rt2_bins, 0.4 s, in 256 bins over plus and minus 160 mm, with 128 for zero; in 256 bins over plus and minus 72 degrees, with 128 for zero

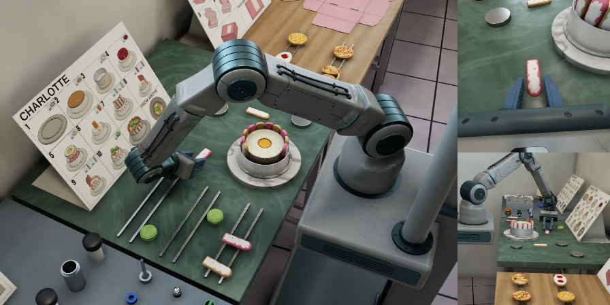R 495 83 25, -18 -77 -62, -98 22 1, 31. Base. Camera 40 898 1065, 27 -62 -74, -92 -39 -1

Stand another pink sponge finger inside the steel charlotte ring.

0 128 128 123 128 128 128 183 128 128 128
